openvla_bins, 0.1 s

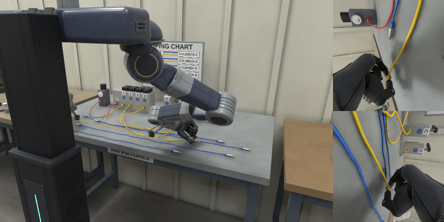R 135 139 1111, 71 70 -3, 33 -30 89, 2, tips 17 34 106, 18 58 108, 6 44 67, -10 40 60, -21 40 54. L -604 24 1433, -71 50 50, -40 30 -87, 1, tips 17 -34 106, 19 -57 108, 7 -43 67, -9 -40 59, -21 -40 53. Base. Camera 1366, 0 -94 -33

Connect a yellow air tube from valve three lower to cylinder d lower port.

126 123 127 128 128 128 0 128 128 128 128 128 128 128 128 126 129 129 127 128 128 128 129 123 126 128 128 128 2 128 128 128 128 128 128 128 128 128 128 128 128 128 128 128 128 128 128
